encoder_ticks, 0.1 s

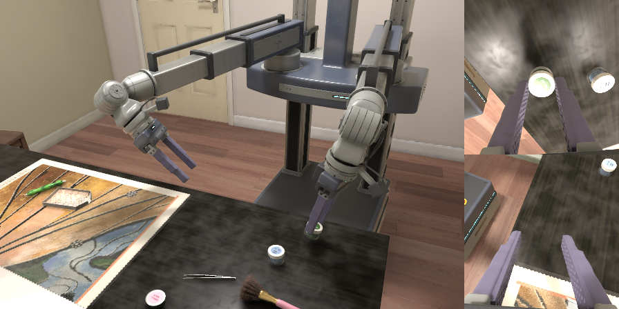R joints 9 142 171 39 -108 69, 705 -131 751, -21 64 -74, 95 31 0, 50. L joints 7 103 121 15 -87 -109, 689 184 697, 8 -25 -97, 97 -19 13, 32. Torso joints 438. Camera 1317 359 1227, -75 -44 -49, -49 87 -4
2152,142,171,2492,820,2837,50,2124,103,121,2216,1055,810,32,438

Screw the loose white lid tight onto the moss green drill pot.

2093,143,172,2506,859,2884,50,2161,101,118,2371,1063,877,0,438
